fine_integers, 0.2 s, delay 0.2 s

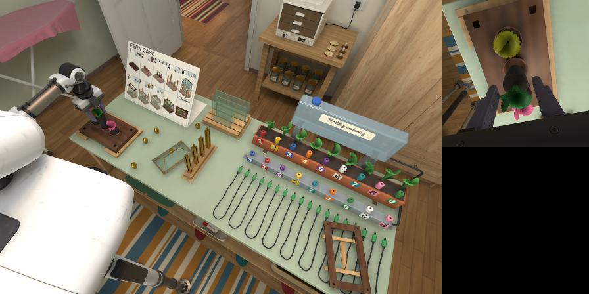R 626 322 135, 0 0 -100, 98 -22 0, 49. Base. Camera 118 -395 916, 54 15 -83, 29 -96 1
62639,32243,13539,24547,19585,-52,4900,0,0,0

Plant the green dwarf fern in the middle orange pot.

62713,32195,12989,24557,19596,-43,4737,-10,-3,0
